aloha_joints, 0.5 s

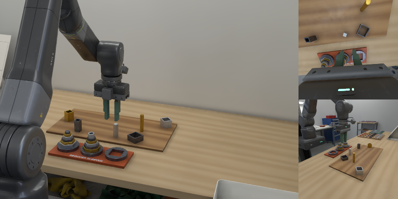R joints -3 42 86 0 53 6, 567 -40 914, 0 0 -100, -5 -100 0, 25. Torso joints 461. Base. Camera -599 -496 1476, 90 25 -37, 28 -96 3
[-0.049, 0.725, 1.498, 0.000, 0.919, 0.100, 0.23, 0.461, 0.000, 0.000, 0.000]

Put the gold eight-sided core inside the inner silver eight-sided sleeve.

[0.055, 0.934, 1.095, -0.002, 1.107, 0.043, 0.23, 0.461, 0.000, 0.000, 0.000]
